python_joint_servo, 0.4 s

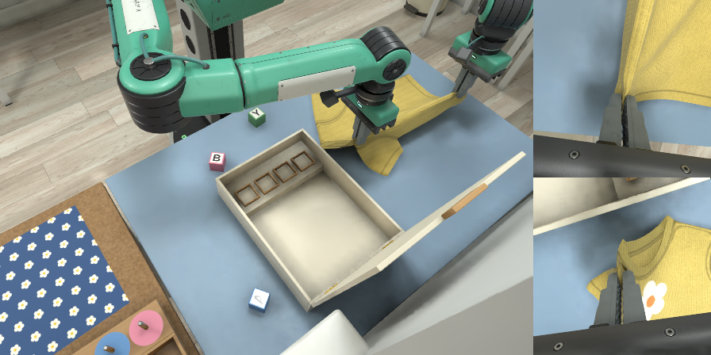R joints 91 21 -91 94 -92 88 -11, 590 -22 852, 5 0 -100, -99 9 -5, 4. L joints 85 48 -83 99 85 -92 -45, 618 266 852, 5 0 -100, -100 8 -5, 3. Torso joints 500. Camera 882 -466 1474, -43 30 -85, 56 83 1
right.servo_j([1.595, 0.359, -1.596, 1.648, -1.607, 1.538, -0.192])
right.gripper.move(0.004)
left.servo_j([1.482, 0.844, -1.440, 1.721, 1.483, -1.605, -0.779])
left.gripper.move(0.003)
torso.move(0.500)

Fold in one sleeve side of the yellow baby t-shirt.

right.servo_j([1.633, 0.344, -1.576, 1.616, -1.595, 1.562, -0.213])
right.gripper.move(0.003)
left.servo_j([1.529, 0.847, -1.437, 1.713, 1.494, -1.614, -0.781])
